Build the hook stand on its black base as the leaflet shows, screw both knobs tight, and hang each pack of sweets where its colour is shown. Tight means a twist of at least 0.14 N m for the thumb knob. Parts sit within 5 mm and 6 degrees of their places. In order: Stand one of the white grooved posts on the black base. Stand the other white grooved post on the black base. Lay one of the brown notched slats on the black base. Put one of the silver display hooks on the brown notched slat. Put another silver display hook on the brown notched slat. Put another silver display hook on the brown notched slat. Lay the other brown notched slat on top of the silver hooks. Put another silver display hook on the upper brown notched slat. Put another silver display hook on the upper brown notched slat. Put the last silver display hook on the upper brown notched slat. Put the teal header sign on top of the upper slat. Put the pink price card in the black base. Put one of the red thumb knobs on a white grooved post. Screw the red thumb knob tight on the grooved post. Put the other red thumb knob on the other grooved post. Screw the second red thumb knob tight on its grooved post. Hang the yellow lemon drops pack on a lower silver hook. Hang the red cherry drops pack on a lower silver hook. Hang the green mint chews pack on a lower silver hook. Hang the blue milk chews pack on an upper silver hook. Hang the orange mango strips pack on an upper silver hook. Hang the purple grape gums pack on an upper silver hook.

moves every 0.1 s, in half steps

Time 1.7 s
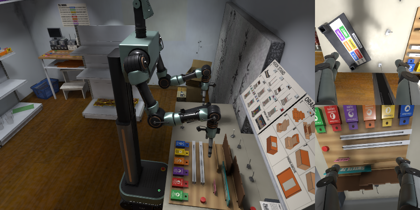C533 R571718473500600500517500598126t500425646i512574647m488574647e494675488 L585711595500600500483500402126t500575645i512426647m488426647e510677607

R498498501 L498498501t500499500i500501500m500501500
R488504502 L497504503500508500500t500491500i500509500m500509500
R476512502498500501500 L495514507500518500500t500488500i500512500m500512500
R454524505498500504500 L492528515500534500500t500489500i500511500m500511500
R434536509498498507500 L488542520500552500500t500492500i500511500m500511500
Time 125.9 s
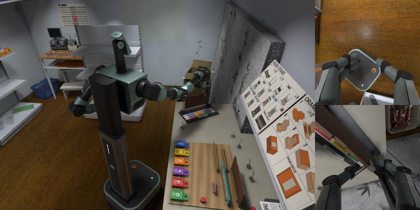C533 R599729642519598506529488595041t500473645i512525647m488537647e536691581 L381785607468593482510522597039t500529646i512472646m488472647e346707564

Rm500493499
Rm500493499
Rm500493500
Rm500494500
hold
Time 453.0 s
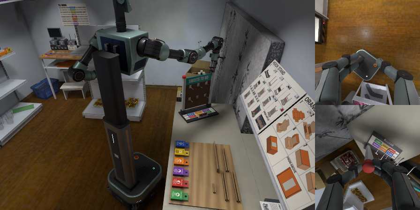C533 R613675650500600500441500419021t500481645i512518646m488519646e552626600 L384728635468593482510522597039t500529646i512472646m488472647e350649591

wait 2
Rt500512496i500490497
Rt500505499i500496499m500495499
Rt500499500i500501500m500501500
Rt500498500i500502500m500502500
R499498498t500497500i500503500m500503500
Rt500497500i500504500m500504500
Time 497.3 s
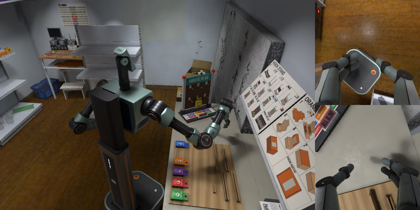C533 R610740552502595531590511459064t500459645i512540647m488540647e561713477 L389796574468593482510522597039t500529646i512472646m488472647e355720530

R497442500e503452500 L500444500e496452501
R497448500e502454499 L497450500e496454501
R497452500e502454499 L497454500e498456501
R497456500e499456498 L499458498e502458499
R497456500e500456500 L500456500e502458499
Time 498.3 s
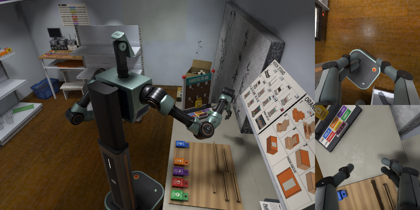C533 R610722552502595531590511459064t500459645i512540647m488540647e560692477 L389778574468593482510522597039t500529646i512472646m488472647e355699530

hold
hold
hold
B499502497
B497507489
R497496500 B495514476
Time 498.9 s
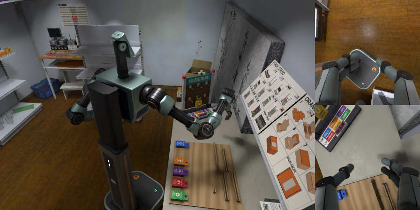C533 R610722550502595531590511457064t500459645i512540647m488540647e559692476 L390778575468593483511522597039t500529646i512472646m488472647e354700531

B493522464
B490529453
B488535442
B487540433
B486545427
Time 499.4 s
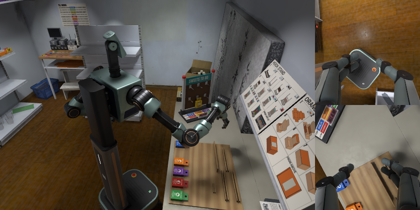C533 R597721525508595530581511442064t500459645i512540647m488540647e534692461 L385778589465593489529522593039t500529646i512472646m488472647e342699553

B485547424
B486547423
B486548421
B486546424
B487542429
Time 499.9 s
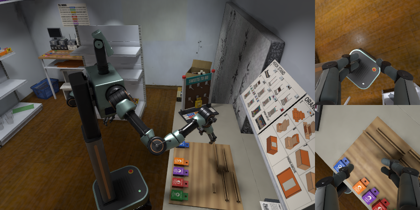C533 R569721491516595526561511422064t500459645i512540647m488540647e490692447 L383778613464593499554522582039t500529646i512472646m488472647e333700590

B488538436
B489533446
B491527456
B493520467
B496512479
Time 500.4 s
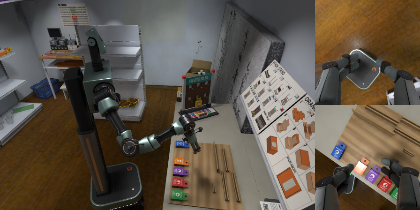C533 R545721474521595523545511411064t500459645i512540647m488540647e460692446 L386778628464593506568522570039t500529646i512472646m488472647e332700615

hold
hold
hold
hold
hold
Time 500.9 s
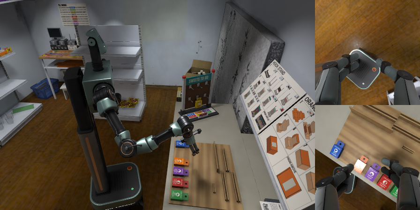C533 R544722473521595523544511411064t500459645i512540647m488540647e458692446 L387778629464593507569522569039t500529646i512472646m488472647e332700617

R494498502
R491508492498506504500
R486522480496514508500
R476540463492524512500
R466554450489532517500
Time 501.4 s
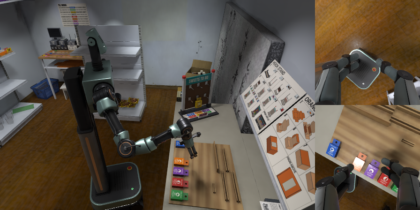C533 R541727469518597518534511407064t500459645i512540647m488540647e456693444 L387778629464593506569522569039t500529646i512472646m488472647e332699617

R456560438487540519500
R448566432483544520500
R445562431481542518500
R449554436483540517500
R457538450485530513500
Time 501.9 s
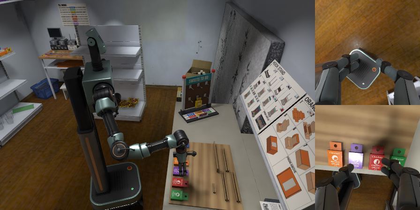C533 R528743451504600500497500400064t500459645i512540647m488540647e447692439 L387778629464593506569522569039t500529646i512472646m488472647e332699617

R467526465488522508500
R482512481494512505500
R492502494497504503500
R497498500
hold
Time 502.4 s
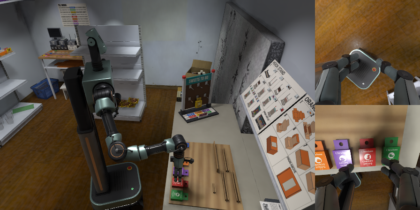C533 R523747445499600494486494401064t500459645i512540647m488540647e445691438 L387778629464593507569522569039t500529646i512472646m488472647e332699617

hold
hold
hold
R501496502
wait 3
R498512501
R497528500500502500500
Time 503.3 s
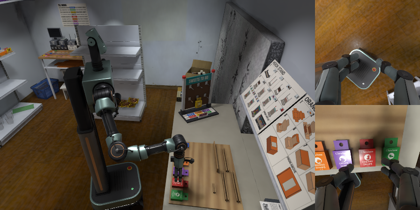C533 R524748445499600494487494401064t500459645i512540647m488540647e445692438 L387778629464593506569522569039t500529646i512472646m488472647e332699617

R497540500
R499546498
R500544500
R500540500
R499534498
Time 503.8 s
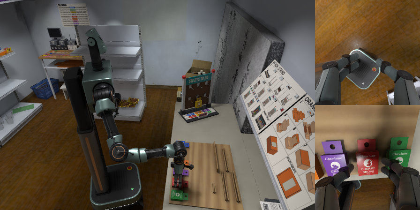C533 R524760445499600494486494401064t500459645i512540647m488540647e445698443 L387778629464593506569522569039t500529646i512472646m488472647e332699617

R497526500
R497514500
R498504501
hold
hold
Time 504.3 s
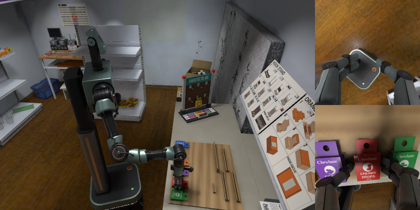C533 R524764445499600494486494401064t500459645i512540647m488540647e445700445 L387778629464593507569522569039t500529646i512472646m488472647e332699617

Rt500504500i500496500m500496500
Rt500505500i500495500m500495500
Rt500505500i500495500m500495500
Rt500505500i500495500m500495500
Rt500505500i500495500m500495500
Rt500503500i500498500m500498500
Rt500509498i500494499m500494499
Rt500515496i500489498m500489498
Rt500517496i500487498m500487498
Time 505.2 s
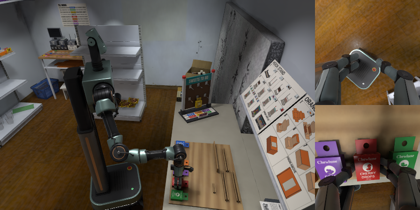C533 R524764445499600494486494401051t500466645i512534647m488534647e445700445 L387778629464593506569522569039t500529646i512472646m488472647e332700617

Rt500517496i500486497m500486497
R498496501m500486497
R498482501
R498464501t500517496
R498446501
R498438501
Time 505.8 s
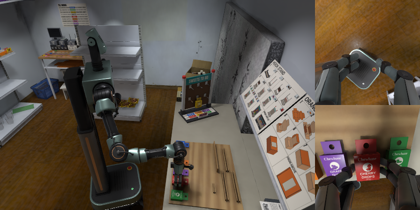C533 R524757445499600494486494401050t500466645i512533646m488533646e445697442 L387778629464593507569522569039t500529646i512472646m488472647e332699617

R498444501
R500458500
R498476501
R498490501
hold
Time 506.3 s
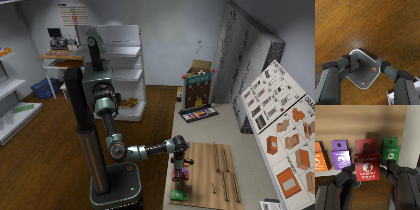C533 R524749445499600494486494401050t500466645i512533646m488533646e445692438 L387778629464593507569522569039t500529646i512472646m488472647e332700617

hold
R497496515507494502500
R494494534514486504500
R489490559524474506500
R486486577532464507500
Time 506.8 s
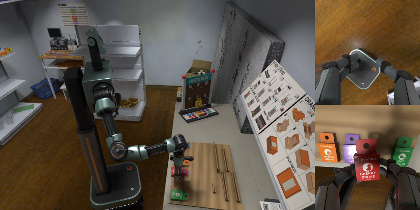C533 R522748454496600506499506400050t500466645i512533646m488533646e446692439 L387778629464593507569522569039t500529646i512472646m488472647e332699617

R482478591541456505500
R480468601548450504500
R479464593545452501500
R481466579541458499500
R485472557530468498500
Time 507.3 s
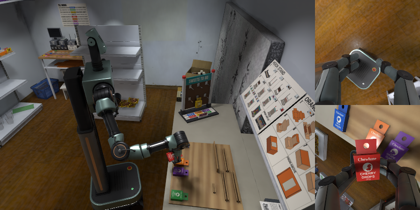C533 R518740477485591539538542417050t500466645i512533646m488533646e448695442 L387778629464593507569522569039t500529646i512472646m488472647e332699617

R491478536520480499500
R494488518510490499500
hold
hold
hold
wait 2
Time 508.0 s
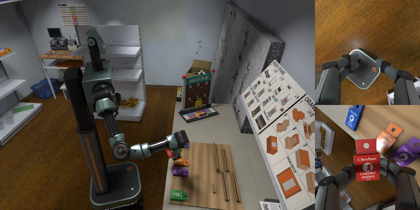C533 R517738481483588544543547423050t500466645i512533646m488533646e449695443 L387778629464593506569522569039t500529646i512472646m488472647e332699617

B505502500
B514507500
B525513500
B534518500
B542522500
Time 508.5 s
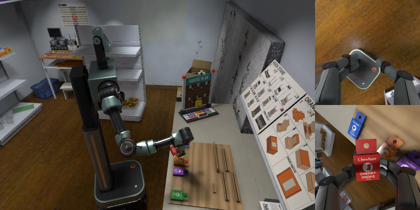C533 R526738488483588544543547423050t500466645i512533646m488533646e457695449 L396778637464593507569521569039t500529646i512472646m488472647e340699624

B550526500
B555528499
B557529499
B560530500
B561531500
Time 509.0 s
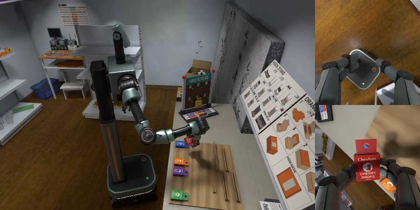C533 R552738510483588544543547423050t500466645i512533646m488533646e482695470 L422778658464593507569522569039t500529646i512472646m488472647e365699644

B559530500
B554528500
B550526500
B544523500
B537519500
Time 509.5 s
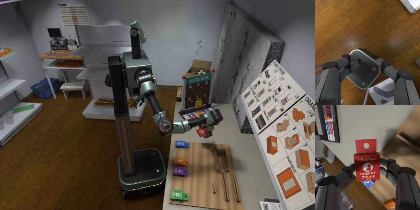C533 R576738530483588544543547423050t500466645i512533646m488533646e506695490 L446778678464593506569522569039t500529646i512472646m488472647e390699665

B527514500
B517509500
hold
hold
hold
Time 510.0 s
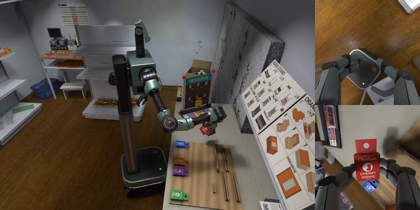C533 R580738533483588544543547423050t500466645i512533646m488533646e513695496 L450778682464593507569522569039t500529646i512472646m488472647e396699670

hold
hold
hold
hold
hold
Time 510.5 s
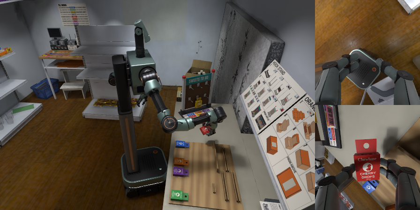C533 R581738534483588544543547423050t500466645i512533646m488533646e513695496 L451778682464593506569522569039t500529646i512472646m488472647e396700670

hold
R497500515509494498500
R496504532517486496500
R494506555529476494500
R489508574541468489500
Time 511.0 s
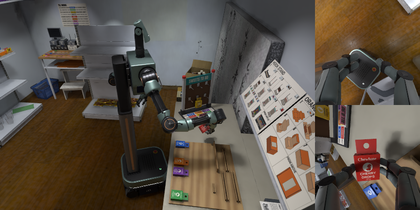C533 R580739542479581555554556438050t500466645i512533646m488533646e513699499 L451778682464593507569522569039t500529646i512472646m488472647e396700670

R488512588552464485500
R488514597558462482500
R490514600562464477500
R490516603562466471500
R489516598561472467500
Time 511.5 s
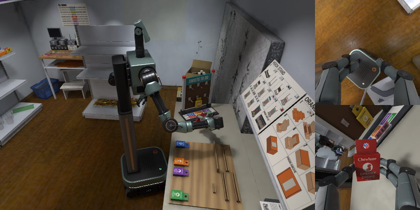C533 R577743569470548582579561493050t500466645i512533646m488533646e515710514 L451778682464593507569522569039t500529646i512472646m488472647e396699670

R489516601563476463500
R489516601560482460500
R488516604560486457500
R487514603558490457500
R485510594549494459500
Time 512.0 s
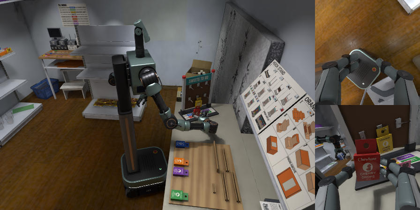C533 R574746596468510594593520529050t500466645i512533646m488533646e516719535 L451778682464593507569522569039t500529646i512472646m488472647e396699670

R485508575537498466500
R488506554528500477500
R493502529515500487500
R496498511506500495500
R498498501
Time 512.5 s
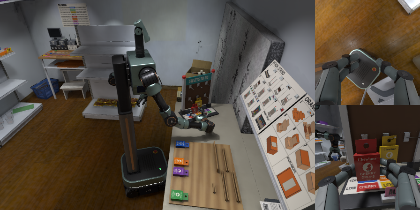C533 R573747606468498595595500532050t500466645i512533646m488533646e517720545 L451778682464593506569522569039t500529646i512472646m488472647e396699670

hold
hold
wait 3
R497500497
hold
hold
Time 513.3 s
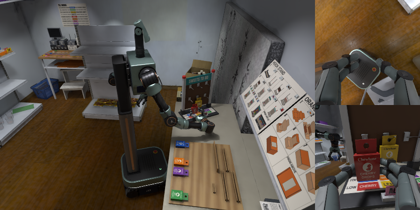C533 R573747606468498595595501532050t500466645i512533646m488533646e517720544 L451778682464593506569522569039t500529646i512472646m488472647e396699670

R498498501
hold
R497492505499502498500
R492484512
R487480519499504498500
R487482522499504498500
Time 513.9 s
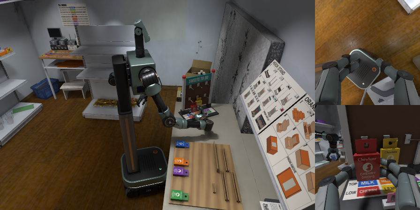C533 R571745609471500596596500529050t500466645i512533646m488533646e513722544 L451778682464593506569522569039t500529646i512472646m488472647e396700670

R488488520
R491494518
R491500518
R491502518
R490502519
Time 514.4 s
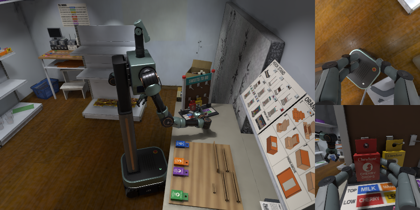C533 R569744614471500596596500529050t500466645i512533646m488533646e510723547 L451778682464593506569522569039t500529646i512472646m488472647e396700670

R488500523
R488500526
R490502522
R492504515
hold
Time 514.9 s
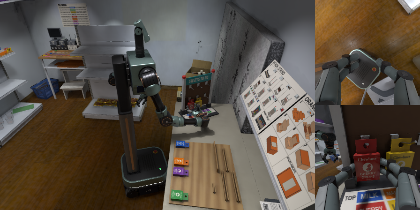C533 R567745619471500596596500529050t500466645i512533646m488533646e508724550 L451778682464593506569522569039t500529646i512472646m488472647e396699670

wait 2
Rt500508499i500493499m500493499
R500498500t500501500i500499500m500499500
Rt500499500i500502500m500502500
Rt500498500i500503500m500503500
Rt500497500i500503500m500503500
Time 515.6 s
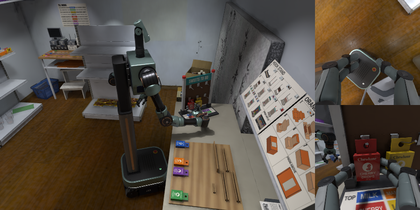C533 R567745619471500596596500529055t500464645i512535647m488535647e508724551 L451778682464593506569522569039t500529646i512472646m488472647e396699670

hold
hold
Ri500501500m500501500
hold
hold
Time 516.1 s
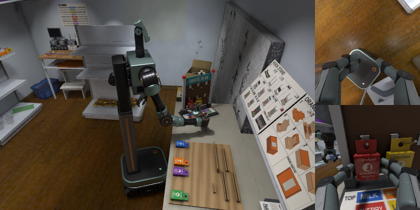C533 R567745619471500596596500529059t500461645i512537647m488537647e508724551 L451778682464593506569522569039t500529646i512472646m488472647e396699670

hold
R499496498
R501496492
R505498478
R510498460
R516498445
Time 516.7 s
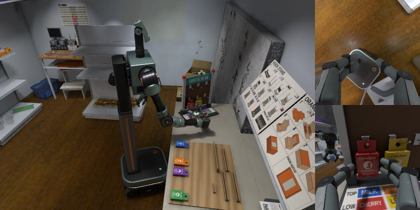C533 R568745615471500596596500529059t500461645i512537647m488537647e509724548 L451778682464593506569522569039t500529646i512472646m488472647e396699670

R516500445
R512500456
R505498472
R501498489
hold
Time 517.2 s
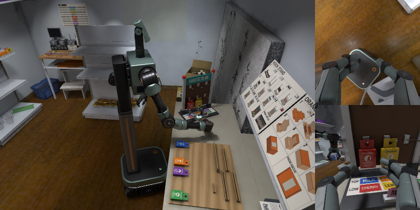C533 R571745605471500596596500529059t500461645i512537647m488537646e512722542 L451778682464593506569522569039t500529646i512472646m488472647e396699670

hold
R500498500
hold
R499498493497500500500t500497500i500503500m500503500
R502498480493500498500
R507496462486498499500
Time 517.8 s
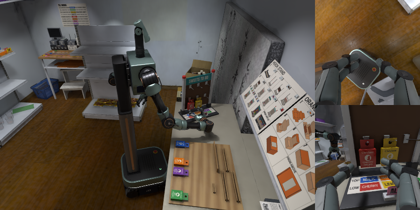C533 R571745604471502596596500529062t500460645i512539647m488539647e512722540 L451778682464593506569522569039t500529646i512472646m488472647e396699670

R510494444480496498500
R512492427472496498500
R516488413466496497500
R515484412466498497500
R511484423470498499500
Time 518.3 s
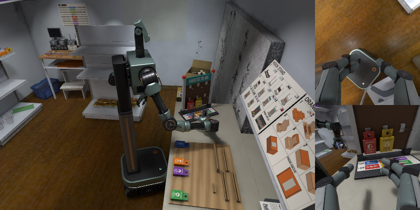C533 R575743584468527591595506531064t500459645i512540646m488540646e515717527 L451778682464593506569522569039t500529646i512472646m488472647e396699670

R507486440476498499500
R505488459483500499500
R502492477489500499500
R499496493
hold
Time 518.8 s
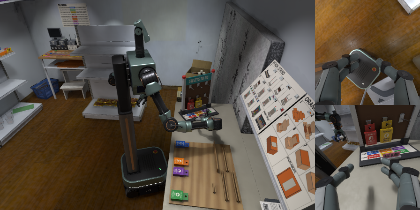C533 R576741574468540586595510530064t500459645i512540646m488540646e516713520 L451778682464593507569522569039t500529646i512472646m488472647e396700670

hold
hold
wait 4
B498499500
B492495500
B484489500
